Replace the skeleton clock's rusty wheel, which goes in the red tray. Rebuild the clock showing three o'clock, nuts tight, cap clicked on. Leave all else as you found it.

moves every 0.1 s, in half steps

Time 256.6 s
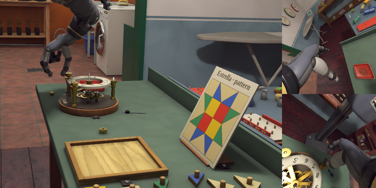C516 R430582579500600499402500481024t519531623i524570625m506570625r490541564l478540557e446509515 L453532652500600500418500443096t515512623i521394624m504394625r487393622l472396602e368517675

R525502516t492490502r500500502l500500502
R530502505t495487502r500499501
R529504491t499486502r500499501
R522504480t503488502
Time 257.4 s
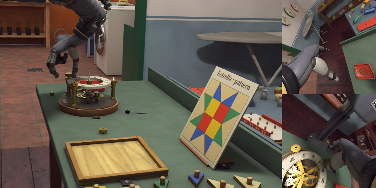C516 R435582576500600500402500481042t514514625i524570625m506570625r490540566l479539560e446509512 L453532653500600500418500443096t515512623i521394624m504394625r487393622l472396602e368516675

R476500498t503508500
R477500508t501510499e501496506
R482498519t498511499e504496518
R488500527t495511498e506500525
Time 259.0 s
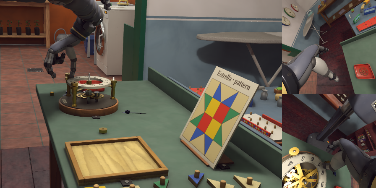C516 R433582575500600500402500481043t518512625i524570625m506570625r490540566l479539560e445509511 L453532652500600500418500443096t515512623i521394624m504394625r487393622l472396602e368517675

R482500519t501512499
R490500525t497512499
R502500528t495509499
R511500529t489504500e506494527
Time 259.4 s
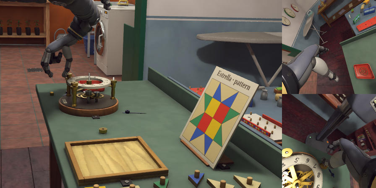C516 R431582578500600499402500481026t526530623i524570625m506570625r490540566l479539560e446510514 L453532652500600500417500444096t515512623i521394624m504394625r487393622l472396602e368517675

R522498522t487498501 L500502504
R531500511t488492502
R540502498t490486503
R545502488t495480504
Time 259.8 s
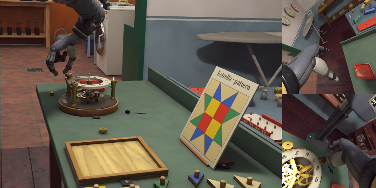C516 R435582581500600500402500481015t510540621i524570625m506570625r490540566l479539560e447509517 L452532653500600500418500443096t515512623i521394624m504394625r487393622l472396602e368517675

R535504487t501477504
Rt506479503
Rt506494501 L502500498
Rt504503500
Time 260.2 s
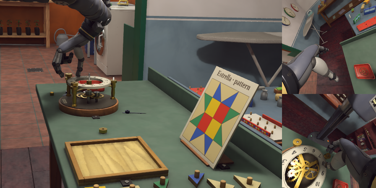C516 R440582579500600500402500481039t512517625i524570625m506570625r490540566l479539560e446509516 L453532653500600500418500443096t515512623i521394624m504394625r487393622l472396602e368517675

Rt504507500
hold
R502500500500502500500t501510500i500492500m500492500
R500500500500506500500t500504499i500499500m500499500
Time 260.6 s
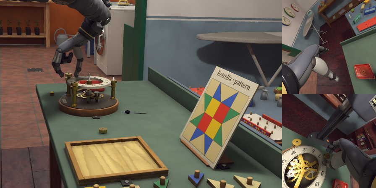C516 R440582579500600500402500481030t515524625i524569625m506569625r490540566l479539560e446509516 L453532653500600500418500443096t515512623i521394624m504394625r487393622l472396602e368517675

R500500500500510500500t501512497i499494499m500495499r500500498l500501498
R500498500500512500500t500505500i500495500m500495500r499500500l500501500
R500498500500516500500t500502500i500496500m500496500r500500501
R498500500500522500500t499495501i500496501m500499501r500500501l500500501
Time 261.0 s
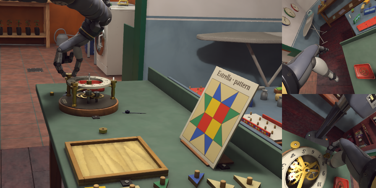C516 R440582579500600500400500491018t515530624i524563625m506564625r490540566l479540559e446510514 L453532653500600500418500443096t515512623i521394624m504394625r487393622l472396602e368517675

R500500500500536500500t500506498i499498499m500497499e492498473
R500500500502550500500t502517495i499493498m500492497r500500497l500500498
R500500500502570500500t503526490i498489495m499488494l501500497
R500500500500590500500t502517495i499493497m499491496r500500497e473498423 Le500502500
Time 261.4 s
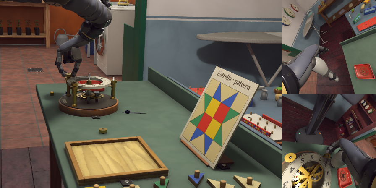C516 R440582579500600500404500528015t514532623i524561625m506563625r490540564l479540558e443510505 L453532653500600500418500443096t515512623i521394624m504394625r487393622l472396602e368516675

R500500500500602500500t503517494i498492497m499491496r500500497l501501498
R500498502500606498500t505519493i498491497m500490496r500500497l501500498
R502498502502600498500t507522492i498490497m500488495r500500497l500500498e458492428 Le500502500
R502500502502588500500r500500497l500500498
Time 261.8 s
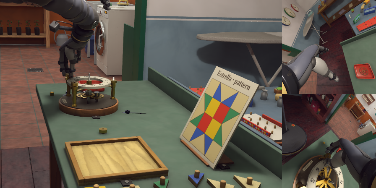C516 R439582579500600499450501586014t511533623i524560625m506564625r490540561l479540555e435509488 L453532652500600500418500443096t515512623i521394624m504394625r487393622l472396602e368517675

R504500502500578500500t509523491i498488496m499485494l500500498
R506500503500572500500t511523491r500501497l500501498
R504500502500568498500
R504500500500564498500t514522493i497491497m499487495l500501498
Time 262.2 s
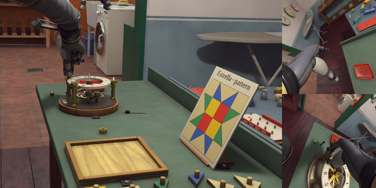C516 R439582579500600499502501600013t509533623i525558624m506564625r490541558l479541553e430508481 L453532653500600500418500443096t515512623i521394624m504394625r487393622l472396602e368517675

R506500501500560498500t514520494i497494498m499487495r500501499
R510500501500546500500t511518494i498496498m499489495
R510500499500532500500t511516495i499497499r499501499l500501499
R500500500500492500500m500488495r499501499
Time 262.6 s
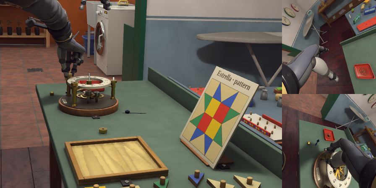C516 R438582579499600501534500594013t511533623i524558624m506564626r490542557l478541551e429510480 L453532653500600500418500443096t515512623i521394624m504394625r487393622l472396602e368517675

R500500500t512516495
Rr500501499
Ri498496498
hold
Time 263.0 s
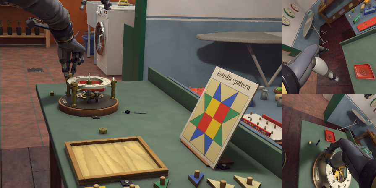C516 R438582579499600501526499597014t513532624i524558625m506564626r490543556l478542551e429510479 L453532653500600500418500443096t515512623i521394624m504394625r487393622l472396602e368517675

Rt507511497i499497499m499493497
R500502500t502503499i500499500m500498499
Rt500499500i501501500m500501500
Rt500498500i500503500m501502500
R500496500t501497500i500504500m500503500
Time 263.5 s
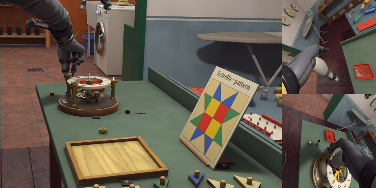C516 R438582579499600501526500596017t512531624i524559624m506566626r490543556l478542551e429510480 L453532653500600500418500443096t515512623i521394624m504394625r487393622l472396602e368517675

R500484500t501495500i500508501m500505500r500499501l500500501
R503474494500498500500t502494501i500509501m500505500r500497503l500498504
R510468481498492498500m500502500r500498506l500499503
R521470462498486498500l500499504
